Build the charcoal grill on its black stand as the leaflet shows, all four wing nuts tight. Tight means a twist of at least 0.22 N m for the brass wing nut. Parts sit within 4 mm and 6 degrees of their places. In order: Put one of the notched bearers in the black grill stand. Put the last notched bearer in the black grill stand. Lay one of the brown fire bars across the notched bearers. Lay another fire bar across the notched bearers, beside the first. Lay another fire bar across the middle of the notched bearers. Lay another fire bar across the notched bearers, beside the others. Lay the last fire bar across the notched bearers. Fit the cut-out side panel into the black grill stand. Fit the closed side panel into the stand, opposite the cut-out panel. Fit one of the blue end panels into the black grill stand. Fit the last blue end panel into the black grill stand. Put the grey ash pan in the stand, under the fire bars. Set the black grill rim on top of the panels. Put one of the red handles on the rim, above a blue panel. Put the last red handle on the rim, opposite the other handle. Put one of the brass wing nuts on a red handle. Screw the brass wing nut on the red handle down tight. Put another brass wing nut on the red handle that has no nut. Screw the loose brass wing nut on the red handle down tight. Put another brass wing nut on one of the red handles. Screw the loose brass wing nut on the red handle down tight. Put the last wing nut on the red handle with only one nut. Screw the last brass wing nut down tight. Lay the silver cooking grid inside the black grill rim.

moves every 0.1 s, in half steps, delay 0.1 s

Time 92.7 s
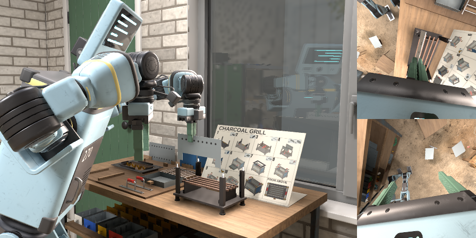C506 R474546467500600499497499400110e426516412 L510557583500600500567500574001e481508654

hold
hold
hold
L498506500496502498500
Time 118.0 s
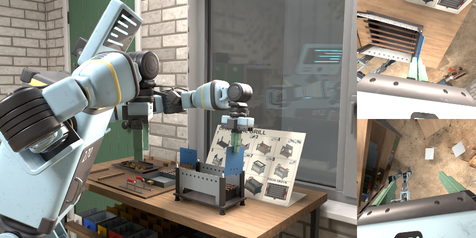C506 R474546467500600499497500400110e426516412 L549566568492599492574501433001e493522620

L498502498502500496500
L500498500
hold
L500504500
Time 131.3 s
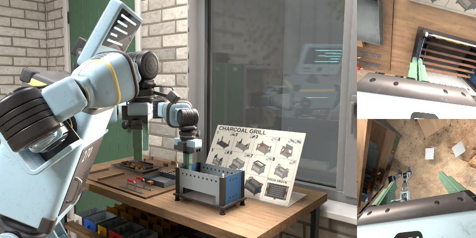C506 R474546467500600500497500400110e426516412 L507591605500600499574499433002e472532674

L502504500
hold
L498494500500500500500
L500472500
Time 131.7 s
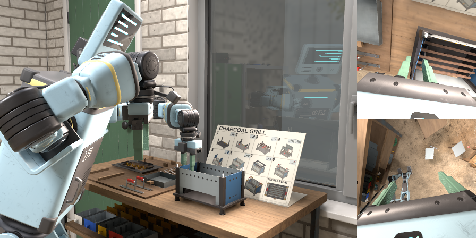C506 R474546467500600500497500400110e426516412 L508592604500600498574499433030e472533674

L500446502500496500500
L497432514498482502500e487464511
L493436528496466504500e475468525
L490462544492446504500
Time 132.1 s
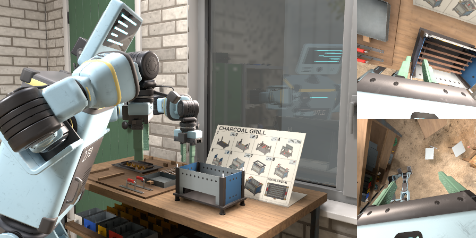C506 R474546467500600500497500400110e426516412 L507580606499600497580499440030e471528675

L487490553490430505500
L489502558488424505500
L489506556488424503500
L489510556488426501500
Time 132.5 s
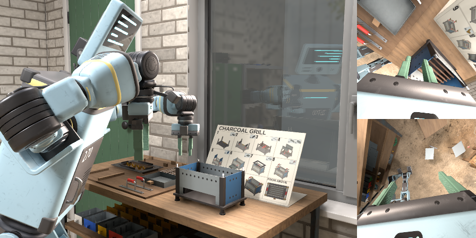C506 R474546467500600500497500400110e426516412 L505577618499599489599499487030e460528684

L491514558488426499500
L493516560488424497500
L493520560488424495500
L493520560488424493500
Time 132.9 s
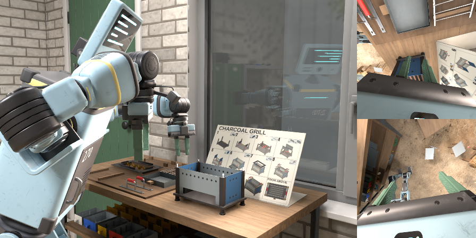C506 R474546467500600500497500400110e426516412 L503580631509598482590500543030e445531694

L495522560490424492500
L495520562492424492500
L495520562493426490500
L493520564495426488500
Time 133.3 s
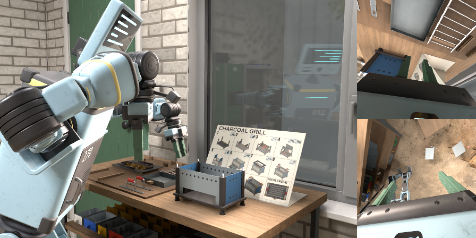C506 R474546467500600500497500400110e426516412 L502585644525596485553500585030e428533699

L491522566497424488500
L487522565497424488500
L483520565499424488500e456502506
L479520565501424488500e466506502
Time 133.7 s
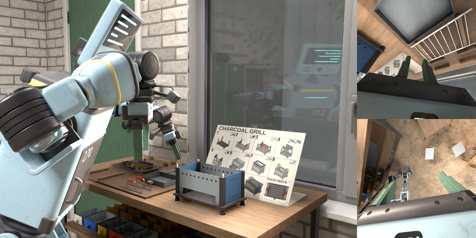C506 R474546467500600500497500400110e426516412 L499590659538592500499500600030e415533701

L477520565503424488500e474504503
L477518567505424488500e484500501
L475518563506428490500e494500502
L477516551506440492500e502502502
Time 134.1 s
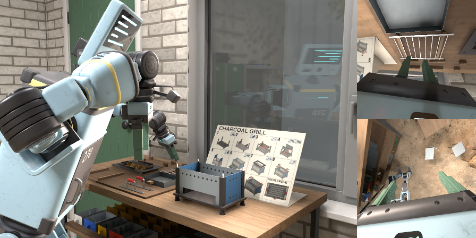C506 R474546467500600500497500400110e427516412 L494594673539589525446500584030e409533701

L482512537504458494500e506502500
L491506520502478498500e504502500
hold
hold
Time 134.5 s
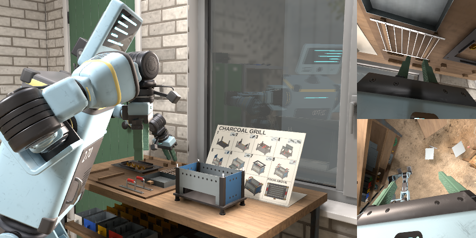C506 R474546467500600500497500400110e427516412 L491596680534587537426500567030e409534701

L500498500500500500500
L500500500
hold
B499499500
B497495500
B494489500
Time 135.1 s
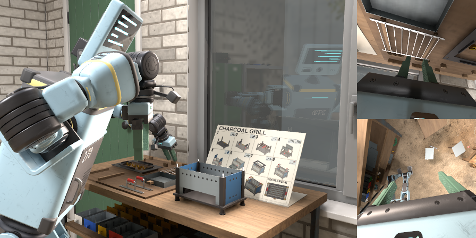C506 R474546467500600499497499400110e426516412 L491596679534587537426500567030e409534701

B491482500
B489477499
B486473499
B484469499
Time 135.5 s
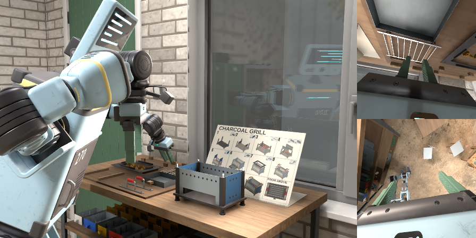C506 R469546459500600499497499400110e423516406 L487596671534587537426500567030e406534694

B483467499
B482465499
B481464499
B481464499
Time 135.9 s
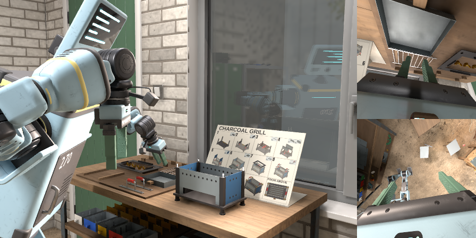C506 R461546444500600499497499400110e414516392 L479596656534587537426500567030e398534680

B482466499
B483469499
B485472499
B488476500
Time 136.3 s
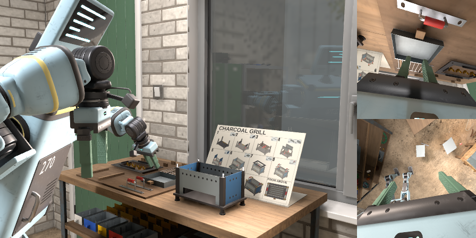C506 R452546429500600500496500400110e405516377 L471596642534586537426500567030e390534666

B490480500
B492485500
B495491500
hold
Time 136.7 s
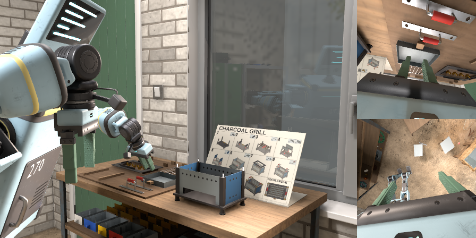C506 R448546422500600500496500400110e400516368 L467596634534586537426500567030e385534657

hold
hold
hold
hold
